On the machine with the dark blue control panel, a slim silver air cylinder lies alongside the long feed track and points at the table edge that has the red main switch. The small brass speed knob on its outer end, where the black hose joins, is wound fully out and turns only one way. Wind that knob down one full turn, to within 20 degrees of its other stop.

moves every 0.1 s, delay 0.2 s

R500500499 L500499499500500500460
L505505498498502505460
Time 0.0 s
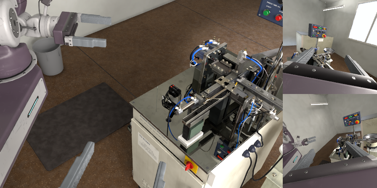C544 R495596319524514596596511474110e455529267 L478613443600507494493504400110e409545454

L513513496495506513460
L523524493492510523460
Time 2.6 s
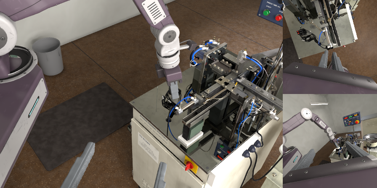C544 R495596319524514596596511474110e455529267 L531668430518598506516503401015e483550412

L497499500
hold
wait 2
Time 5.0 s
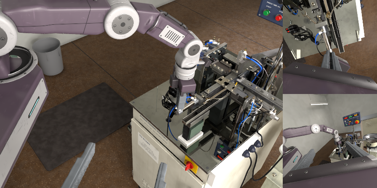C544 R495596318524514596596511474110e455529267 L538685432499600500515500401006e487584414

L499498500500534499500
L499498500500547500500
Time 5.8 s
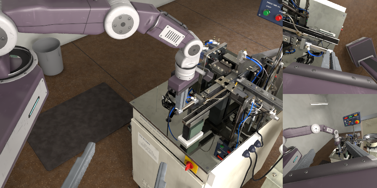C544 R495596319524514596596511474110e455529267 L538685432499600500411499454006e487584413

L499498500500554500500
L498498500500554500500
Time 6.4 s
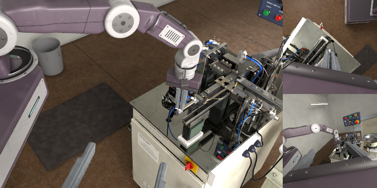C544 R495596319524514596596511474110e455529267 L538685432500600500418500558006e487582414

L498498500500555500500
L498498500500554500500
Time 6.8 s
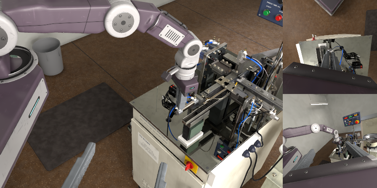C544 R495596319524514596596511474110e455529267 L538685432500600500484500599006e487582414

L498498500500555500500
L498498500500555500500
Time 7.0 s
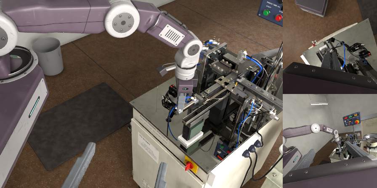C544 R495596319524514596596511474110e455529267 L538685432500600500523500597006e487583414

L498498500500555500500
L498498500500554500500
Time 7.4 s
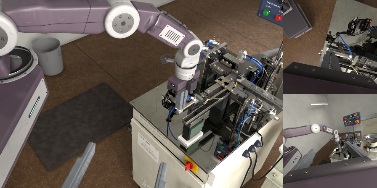C544 R495596319524514596596511474110e455529267 L538685432500600499586501551006e487583414

L498498500500555500500
L498498500500555500500
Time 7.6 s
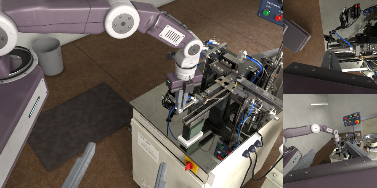C544 R495596319524514596596511474110e455529267 L538685432500600500599500515006e487583414

L499498500500555500500
L499498500500553500500
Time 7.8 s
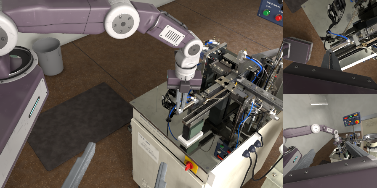C544 R495596319524514596596511474110e455529267 L538685432499600500597501475006e487583414

L499498500500544499500
L499498500500533499500
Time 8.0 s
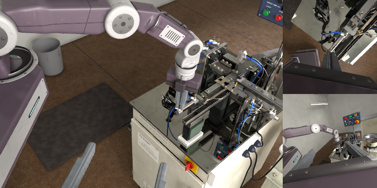C544 R495596319524514596596511474110e455529267 L538685432499600500580501439006e487584414

L499498500500518500500
hold
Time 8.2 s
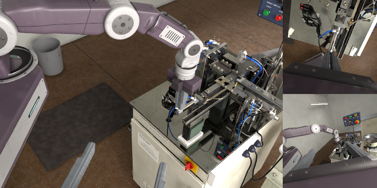C544 R495596319524514596596511474110e455529267 L538685432500600500554500416006e487583414

L499498500500501500500
hold
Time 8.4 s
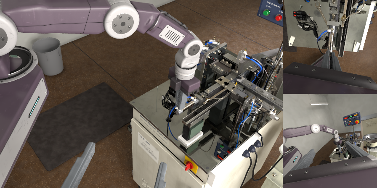C544 R495596319524514596596511474110e455529267 L538685432499600500550500413006e487584414

hold
L499498500500500499510
hold
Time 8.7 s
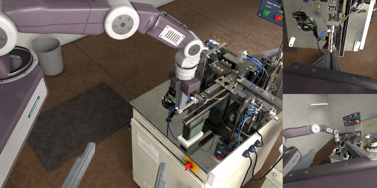C544 R495596319524514596596511474110e455529267 L538685432499600500550500413006e487584414

hold
hold
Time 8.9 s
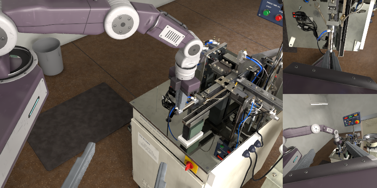C544 R495596319524514596596511474110e455529267 L538685432500600500550500413006e487583414

L498500500500498500500
L498499500500488500500
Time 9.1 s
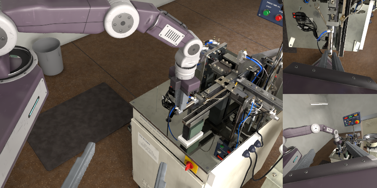C544 R495596319524514596596511474110e455529267 L538685432500600500550500413016e487583414

L498499499500475500500
L499499499500460500500
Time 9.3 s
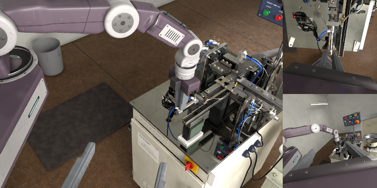C544 R495596319524514596596511474110e455529267 L538685432500600500555500417016e487583414

L499499499500450500500
L499499500500445500500
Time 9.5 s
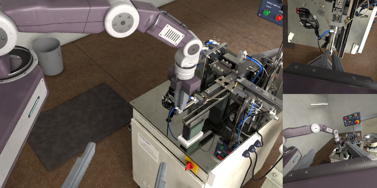C544 R495596319524514596596511474110e455529267 L538685432500600500570500428016e487583414

L498499500500447500500
L498499500500466500500
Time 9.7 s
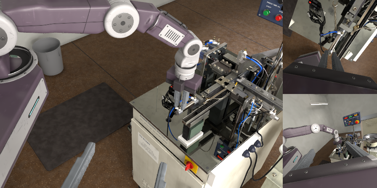C544 R495596319524514596596511474110e455529267 L538685432500600500595500469016e487583414

L499499499500487500500
hold
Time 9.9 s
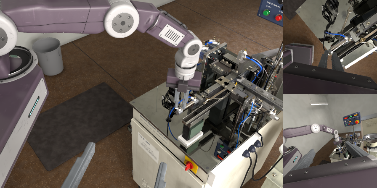C544 R495596319524514596596511474110e455529267 L538685432500600500600500497016e487582414

hold
L498498500500500500484
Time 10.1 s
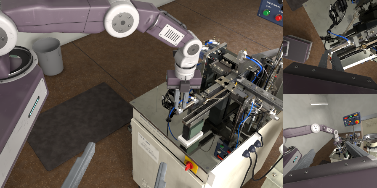C544 R495596319524514596596511474110e455529267 L538685432500600500600500500016e487583414

hold
hold
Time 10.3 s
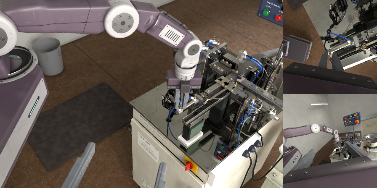C544 R495596319524514596596511474110e455529267 L538685432500600500600500500005e487583414

hold
L499499500500502500500
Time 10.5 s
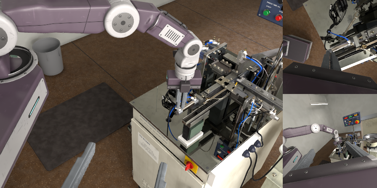C544 R495596319524514596596511474110e455529267 L538685432500600500600500500006e487582414

L499499500500512500500
L499499500500524500500
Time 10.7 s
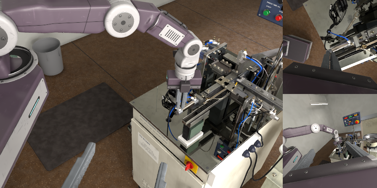C544 R495596319524514596596511474110e455529267 L538685432500600500600500497006e487583414

L498499500500534500500
L498499500500540500500
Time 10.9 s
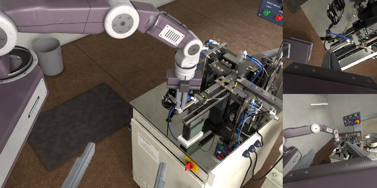C544 R495596319524514596596511474110e455529267 L538685432500600500599500483006e487583414

L498499500500542500500
R498499500 L498499500500542500500
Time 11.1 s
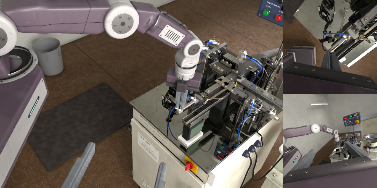C544 R495596319524514596596511474110e455529267 L538685432500600500590500456006e487583414

L498499500500537500500
L498499500500530500500
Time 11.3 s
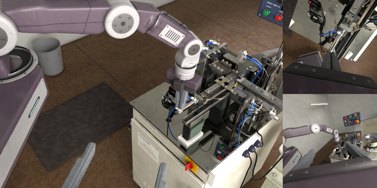C544 R495596319524514596596511474110e455529267 L538685432500600500572500431006e487583414

L498499500500518500500
hold
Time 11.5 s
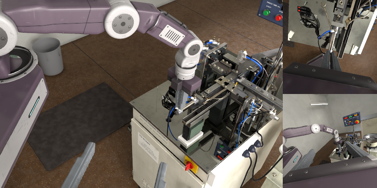C544 R495596319524514596596511474110e455529267 L538685432500600500555500416006e487583414

hold
hold
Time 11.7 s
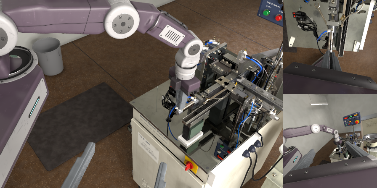C544 R495596319524514596596511474110e455529267 L538685432500600500550500413006e487583414

L498499500500500500538
hold
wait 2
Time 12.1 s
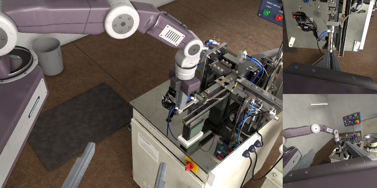C544 R495596319524514596596511474110e455529267 L538685432500600500549500413006e487583414

hold
hold
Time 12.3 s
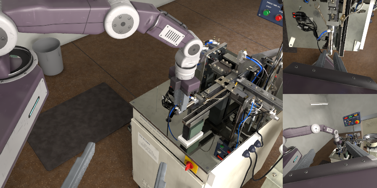C544 R495596319524514596596511474110e455529267 L538685432499600500549500413044e487583414

L499494499
L499487499
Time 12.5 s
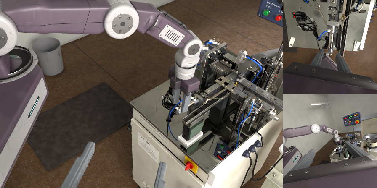C544 R495596319524514596596511474110e455529267 L538685432499600500549500413044e487583414

L499477499501500498500
L497467499502500495500
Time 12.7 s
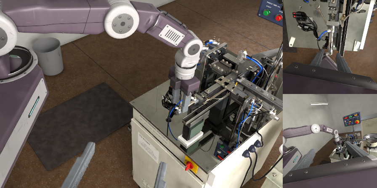C544 R495596319524514596596511474110e455529267 L538684432499600500549500413044e487581414

L494459498503500492500
L490456496504500491500
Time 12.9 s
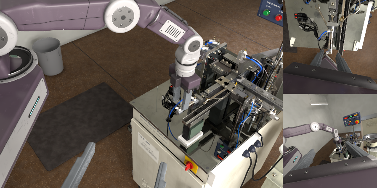C544 R495596319524514596596511474110e455529267 L538677432503600501549499413044e487570414

L488460495504500491500
L487468495503500492500
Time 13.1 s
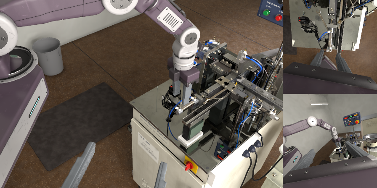C544 R495596319524514596596511475110e455529267 L537668431510599504549498413044e485556413

L489479496502500494500
L493491498
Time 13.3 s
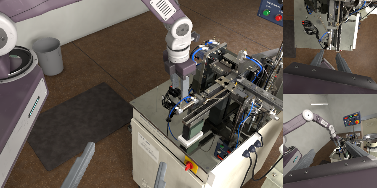C544 R495596319524514596596511475110e455529267 L534660430517598506549497413044e482546412

hold
L499500500
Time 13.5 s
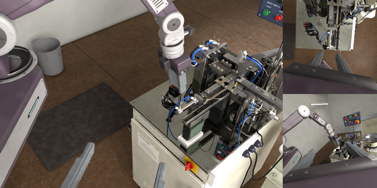C544 R495596318524514596596511475110e455529267 L533658430520598507549497413044e480543411

hold
hold
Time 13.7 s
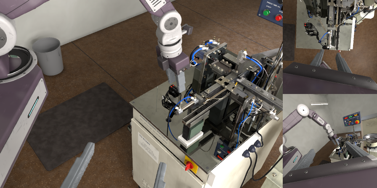C544 R495596319524514596596511474110e455529267 L533658430520598507549497413044e480543411

hold
hold
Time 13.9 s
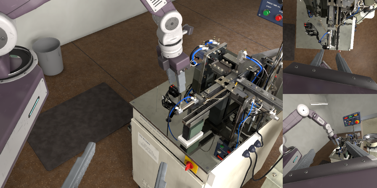C544 R495596319524514596596511474110e455529267 L533658430519598507549497413044e480543411

hold
hold
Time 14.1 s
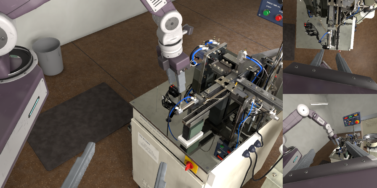C544 R495596319524514596596511474110e455529267 L533658430519598507549497413044e480543411

hold
hold
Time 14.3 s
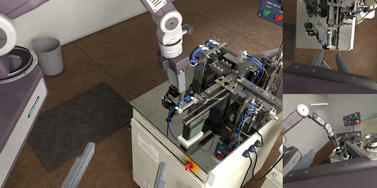C544 R495596319524514596596511474110e455529267 L533658430519598507549497413044e480543411

hold
hold
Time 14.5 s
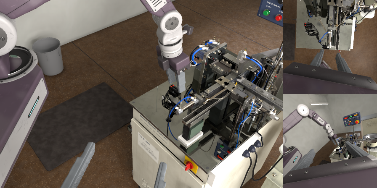C544 R495596319524514596596511474110e455529267 L533658430519598507549497413044e480543411

hold
hold
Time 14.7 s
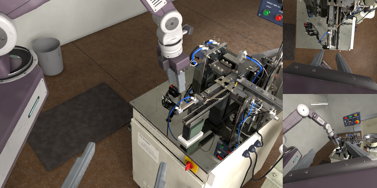C544 R495596319524514596596511474110e455529267 L533658430519598507549497413044e480543411

hold
hold
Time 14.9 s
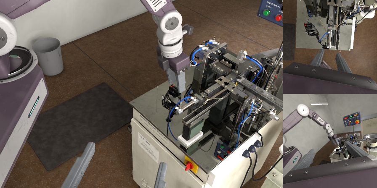C544 R495596319524514596596511474110e455529267 L533658430519598507549497413044e480543411

done
